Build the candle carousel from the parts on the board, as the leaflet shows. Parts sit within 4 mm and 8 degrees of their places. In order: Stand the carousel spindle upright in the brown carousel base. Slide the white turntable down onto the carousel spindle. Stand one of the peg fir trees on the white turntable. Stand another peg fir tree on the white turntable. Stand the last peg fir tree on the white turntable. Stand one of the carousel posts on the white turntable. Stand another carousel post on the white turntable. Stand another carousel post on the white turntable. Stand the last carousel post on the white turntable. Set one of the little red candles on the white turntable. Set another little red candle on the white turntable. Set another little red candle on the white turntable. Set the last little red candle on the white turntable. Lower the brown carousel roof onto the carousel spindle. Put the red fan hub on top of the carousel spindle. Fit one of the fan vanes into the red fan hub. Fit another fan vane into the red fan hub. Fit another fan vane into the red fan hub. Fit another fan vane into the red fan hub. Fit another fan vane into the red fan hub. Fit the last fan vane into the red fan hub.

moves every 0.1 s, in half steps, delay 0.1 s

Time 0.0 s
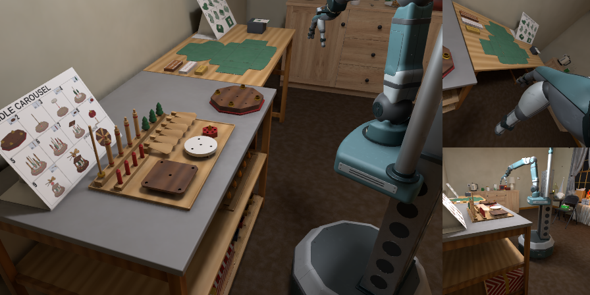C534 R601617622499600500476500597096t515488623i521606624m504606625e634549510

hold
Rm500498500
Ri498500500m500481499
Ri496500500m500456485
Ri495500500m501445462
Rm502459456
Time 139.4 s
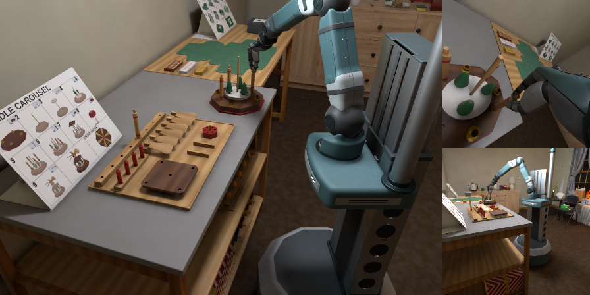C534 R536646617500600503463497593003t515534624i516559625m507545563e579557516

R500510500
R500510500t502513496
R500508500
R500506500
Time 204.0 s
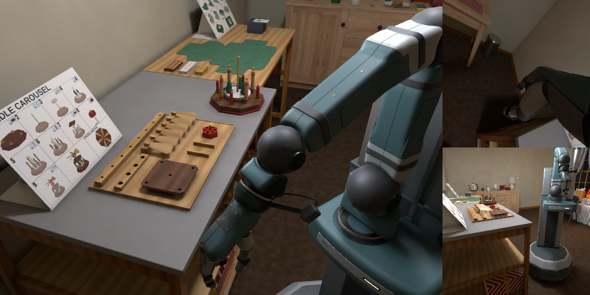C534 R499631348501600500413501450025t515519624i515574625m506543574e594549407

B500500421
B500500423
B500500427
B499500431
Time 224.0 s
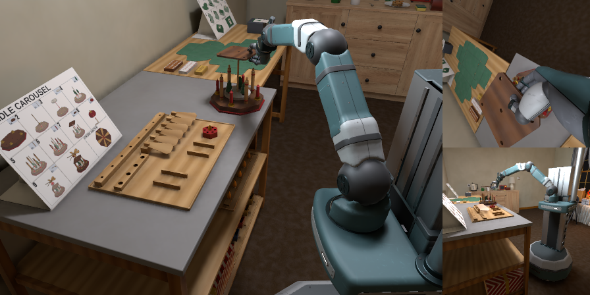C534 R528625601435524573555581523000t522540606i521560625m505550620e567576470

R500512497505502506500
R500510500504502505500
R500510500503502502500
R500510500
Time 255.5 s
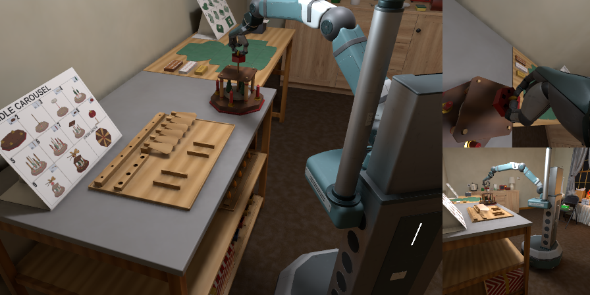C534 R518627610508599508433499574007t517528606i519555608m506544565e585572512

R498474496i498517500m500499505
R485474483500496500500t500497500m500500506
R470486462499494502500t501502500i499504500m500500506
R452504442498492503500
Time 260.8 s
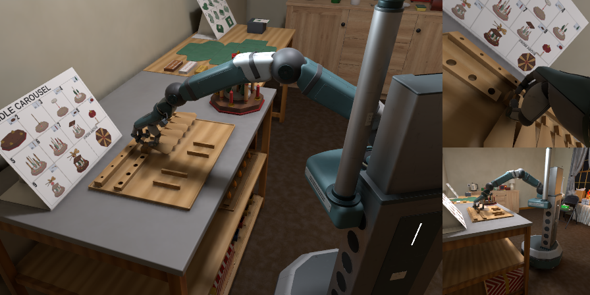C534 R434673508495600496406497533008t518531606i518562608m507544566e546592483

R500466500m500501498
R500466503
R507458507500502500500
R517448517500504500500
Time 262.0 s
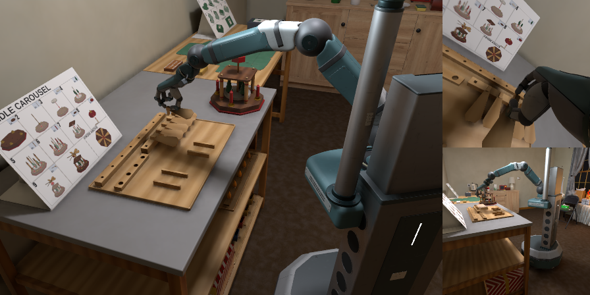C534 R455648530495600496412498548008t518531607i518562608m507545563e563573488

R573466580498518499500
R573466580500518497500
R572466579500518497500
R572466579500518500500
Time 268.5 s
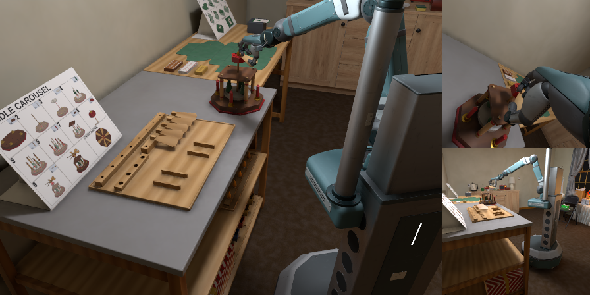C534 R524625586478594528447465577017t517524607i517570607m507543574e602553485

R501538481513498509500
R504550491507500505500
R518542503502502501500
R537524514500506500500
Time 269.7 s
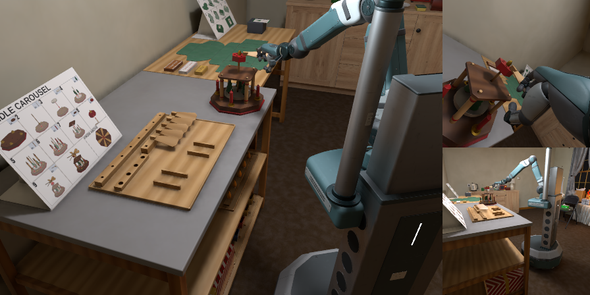C534 R543636598478588541459453578017t517524607i517570607m507543574e604554490

hold
R502500501
hold
hold
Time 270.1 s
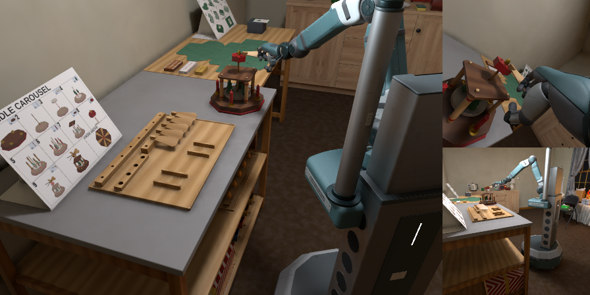C534 R543635598478588542459453578017t517524607i517570607m507543574e604554490

R485492487498496499500t500498500i500502500
R465486473496492499500
R444494458494488498500
R426508449492484494500
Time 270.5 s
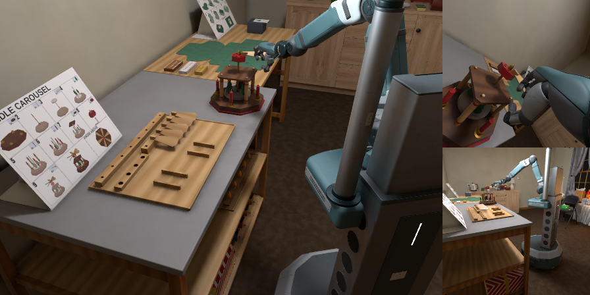C534 R540634595477589540457454578020t517523607i517571607m507543574e603554488

R415518441490480493500
R411522435492480494500
R411522435492480494500
R411520435490480493500
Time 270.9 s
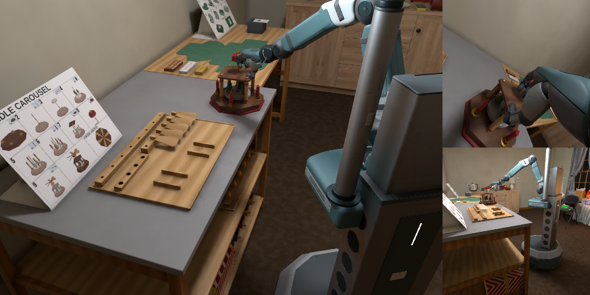C534 R521638581477592530443462573020t517522607i517571607m507543574e599554487

R409522434490480493500
R409522434492480494500
R410522433492480494500
R410520433492480494500
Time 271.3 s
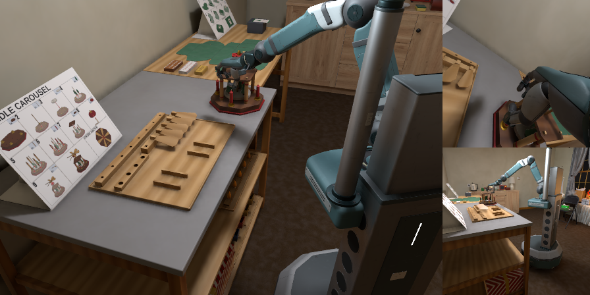C534 R502643567478595520431470566020t517522607i517572607m507543574e592556488

R410522433493482493500
R409522434493482493500
R408522433493482493500
R409522432493482493500
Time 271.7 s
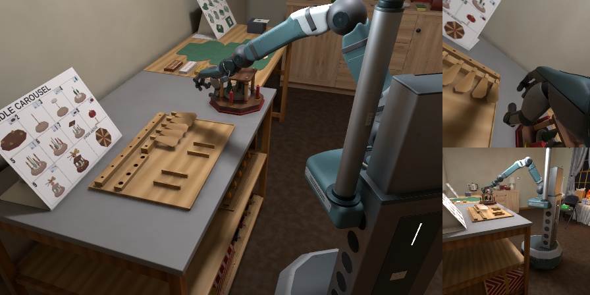C534 R483648553482598512421478557020t517522607i517572607m507543574e582560489

R410520433493482493500
R412520434496484492500
R412522434496484492500
R412524434496484492500
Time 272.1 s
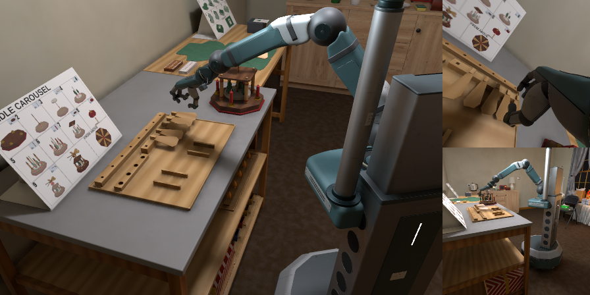C534 R464653539487599506413486547020t517522607i517572607m507543574e571567489

R414524435496486492500
R417528437496486492500
R427536444496488492500
R438544452496490495500
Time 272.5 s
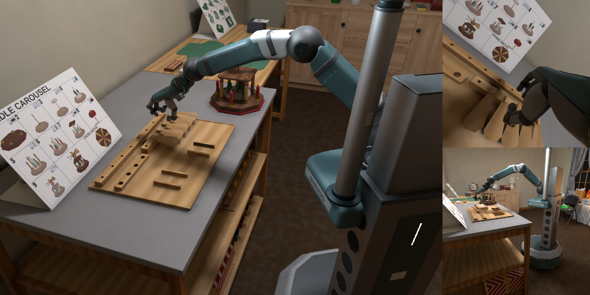C534 R446659525494600502407494537020t517522607i517572607m507543574e557579487

R457544467498494499500
R478540482498498499500
R491524492
hold
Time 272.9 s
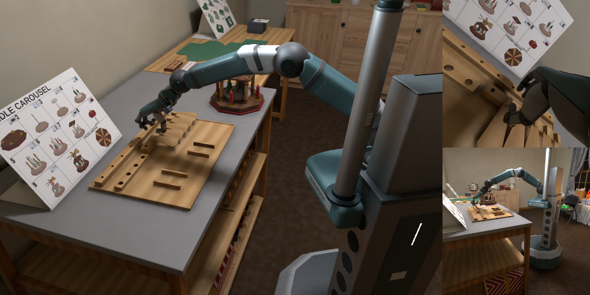C534 R438668519497600500406497534020t517522607i517572607m507543574e549589487

hold
hold
R502510501502498501500t500505500i500495500
R504522501
R504526501i500495500
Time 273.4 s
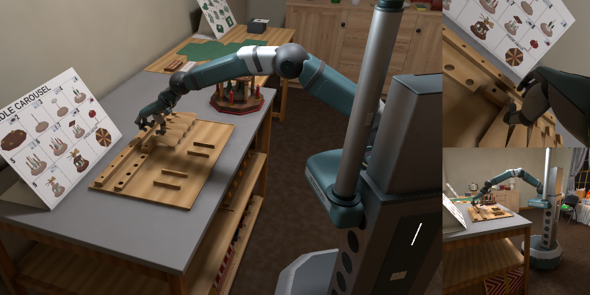C534 R438669519496600500406496533019t517523607i517570607m507543574e548590486

R502520501t500502500i500495500
R500512500i500495500
R500504500t501502500i501495500
Rt501503500i501495500
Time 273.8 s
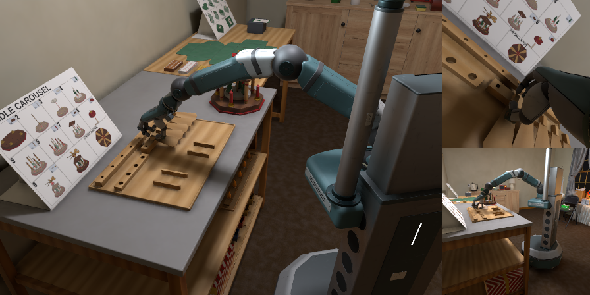C534 R438673519496600500406496533011t517528607i518564608m507543574e548591487

Rt500504500i500501500
Rt500504500
Rt500499499i500498499
Rt500501498i501494498m500500499
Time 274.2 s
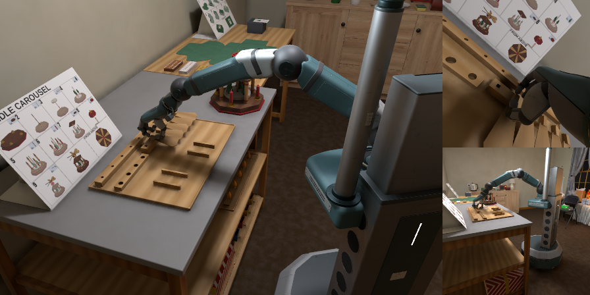C534 R438673519496600500406496533008t518531607i518564608m507543574e547591487

Rm500500497
Rt500503499
Ri501494498m500500497
Rt500504498m500500497
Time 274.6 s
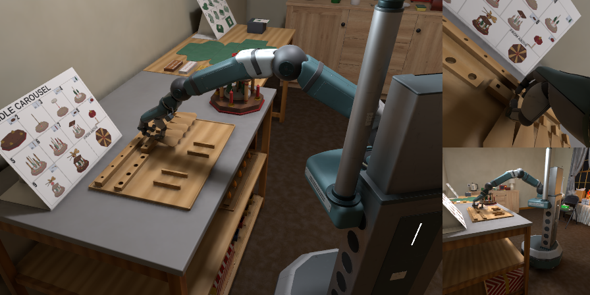C534 R438673519496600500406496533007t518531606i518562608m507543572e547591487

Ri501493497m500500497
Rt500505498m500500497
hold
R503500500t500506497i501491496m500501498
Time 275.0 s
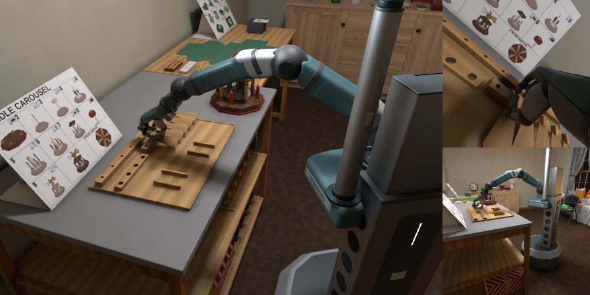C534 R438673519496600500406496533007t518531606i518562608m507544568e548591487

R503488500
R502476501t501507496i502490495m500501498
R500466500
R502466501t501508496i502489495m500500498
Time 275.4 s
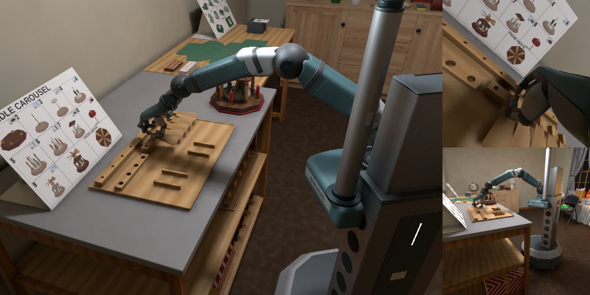C534 R439670519496600501406496533008t518531606i518562608m507545566e548590487

R509456508500502500500
R518444520500504500500t500510495i502489494m500500498
R535444534500508500500
R549446549498512499500
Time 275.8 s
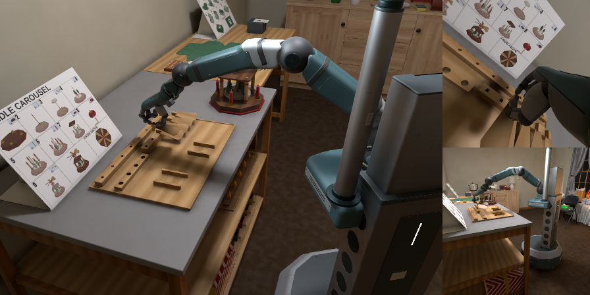C534 R440661521496600501406496534008t518531607i518562608m507545564e551586487

R561452562498514499500
R568458570498516499500
R573462573498518499500
R574462576498518499500
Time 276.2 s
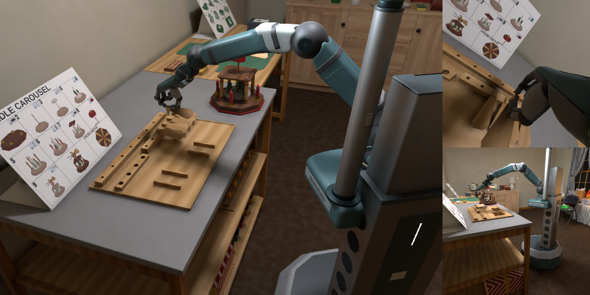C534 R455650536496600499411497545008t518531607i518562608m507545563e560576489

R576462577498520499500
R577462578497520500500
R577464578498520499500
R577464578498520499500
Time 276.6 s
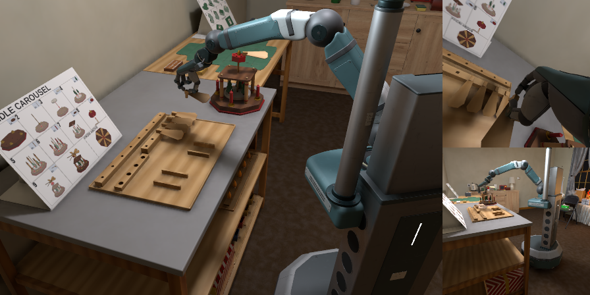C534 R471642552495600498419497558008t518531607i518562608m507545563e570569492

R576464577498520499500
R578462576498520499500
R577464578497520500500
R577464578497520500500
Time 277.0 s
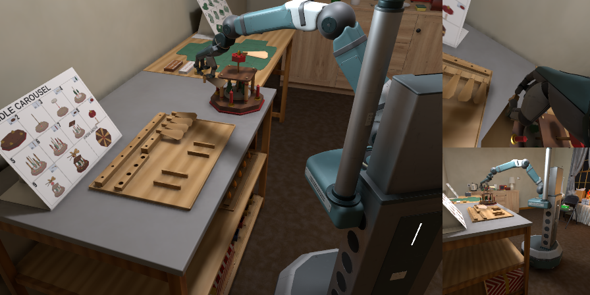C534 R487634568495600497428498570008t518531607i518562608m507545563e578565495

R577464578497520500500
R577462578499520502500
R580462578499520502500
R578464576497520500500
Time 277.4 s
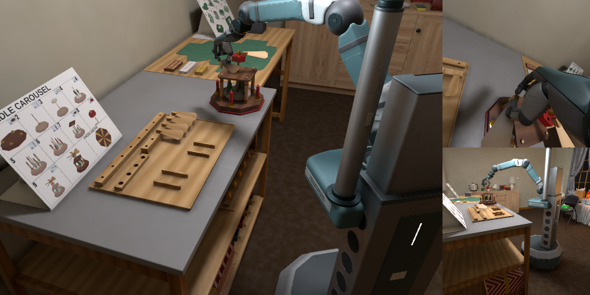C534 R501627582494600497439499579008t518531607i518562608m507545563e584564499

R577468575497520500500
R572474572500518500500
R557490554500514500500
R538506536500510500500
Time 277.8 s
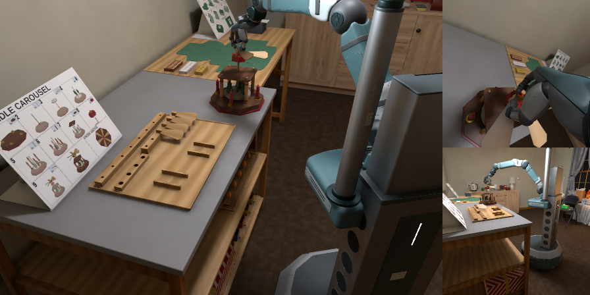C534 R518619600493600496452500588008t518531607i518562608m507545563e589565504

R521508519
hold
hold
hold
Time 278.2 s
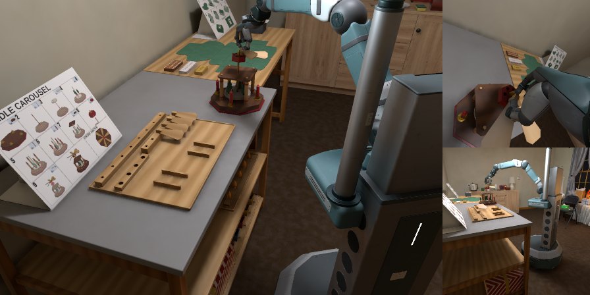C534 R522621603493600496455500589008t518531607i518562608m507545563e590566506

R500500500498500499500
R497502500498498496500
hold
R497504500500498497500
R500506500
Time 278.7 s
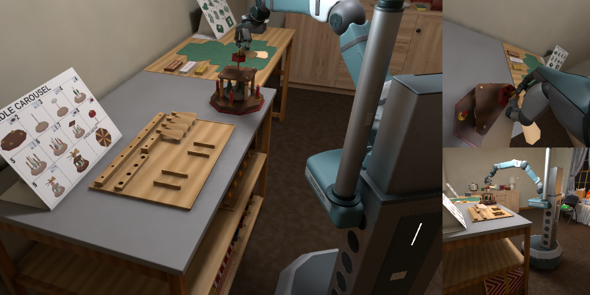C534 R521621603494600495454502589008t518531607i518562608m507545563e589566507

R500510500498500499500
hold
R500502500
hold
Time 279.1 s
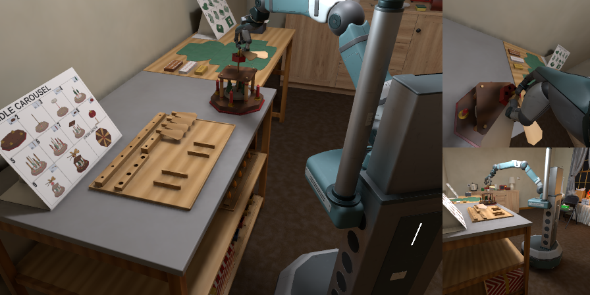C534 R521622603495600494454503589008t518531607i518562608m507545563e589567508

hold
hold
R501506498503498500500
R500510497503496500500
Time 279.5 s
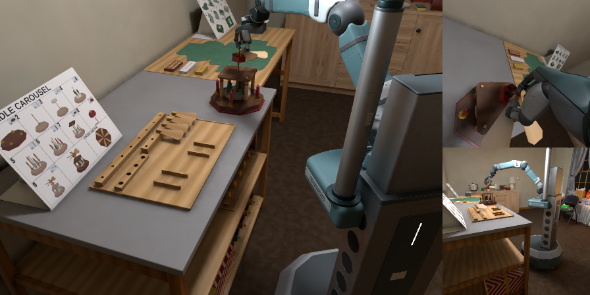C534 R521623603495600494454503589008t518531607i518562608m507545563e589567508

hold
R500502500
hold
hold
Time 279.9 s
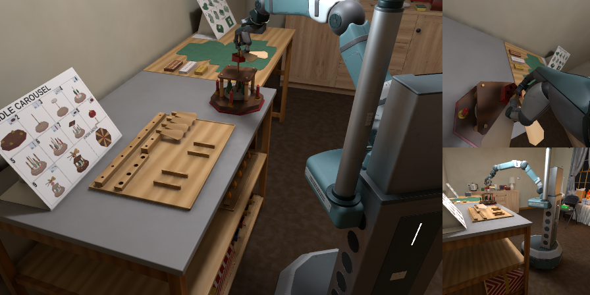C534 R521624603496600496452502588008t518531607i518562608m507545563e589567507

Rt500505497i501494497
R500498500t501500500i500499500
Rt500498500i500502500
R500496500t499495501i499505500
R500488500t499493501i499508500m500499503
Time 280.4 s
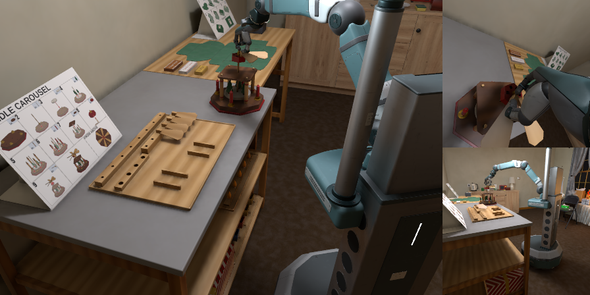C534 R521624603496600496452502588009t519529607i518563608m507545563e589567507

R502482497t499495500m500500506
R510488490t499498499i500503499m500500506
R515498481m500500506
R518508478m500499505
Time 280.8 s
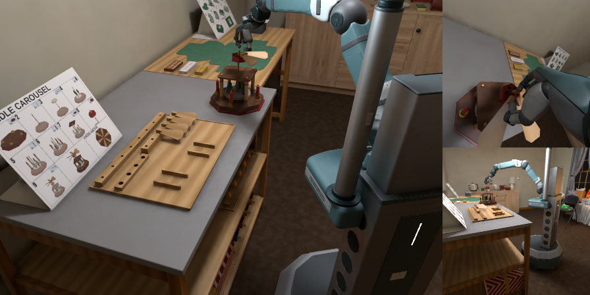C534 R522621602496600496452502588018t517524607i517570608m507544568e590566506

R515518481500500500500m500499504
R508524491
R504524498
R500502500
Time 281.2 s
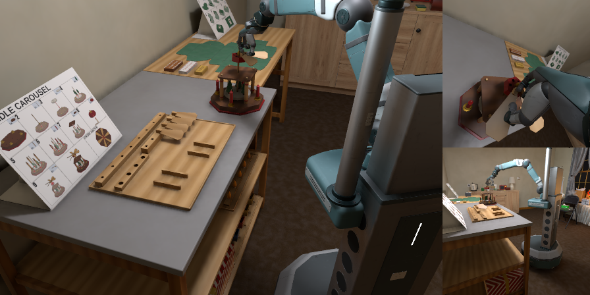C534 R525625598496600496452501588018t517524607i517570607m507543574e592563503

R500482500
R500482500
hold
hold
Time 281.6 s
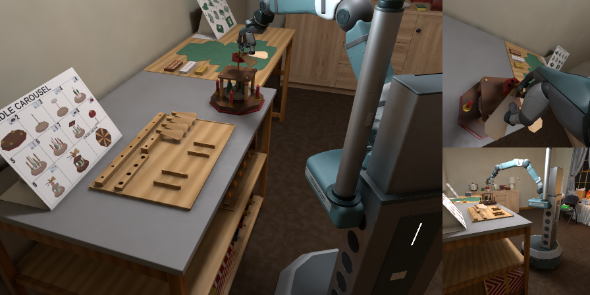C534 R525623598496600496452502588018t517524607i517570607m507543574e592563503

hold
R500500490507498505500
R499502480514496508500
R499504470520494509500
R498506467524492512500
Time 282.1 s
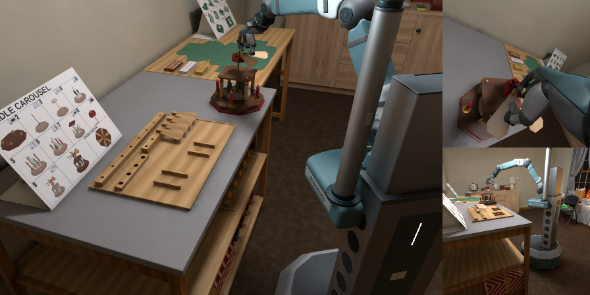C534 R525623596493600501451496587018t517524607i517570607m507543574e594560499

R498508464525492513500
R498506464527492514500
R498506464525492513500
R496508463525492513500
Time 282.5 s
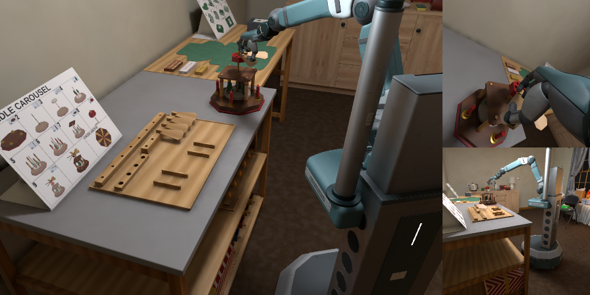C534 R524625590483597519448475581018t517524607i517570607m507543574e599555489

R497516466524494512500
R498524472521494512500
R500540483514496508500
R506552492
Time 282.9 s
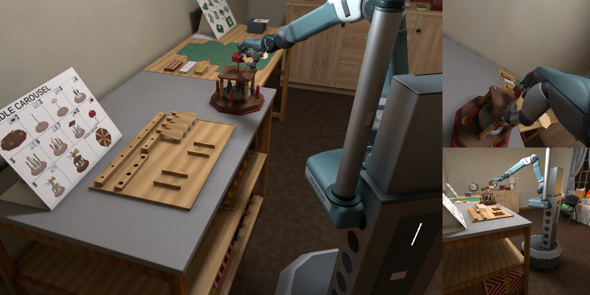C534 R524627584474591533447458573018t517524607i517570607m507543574e602552484

R522540503502504501500
R544520511500508500500
R559506524500512500500
R563500536500514500500m499501501
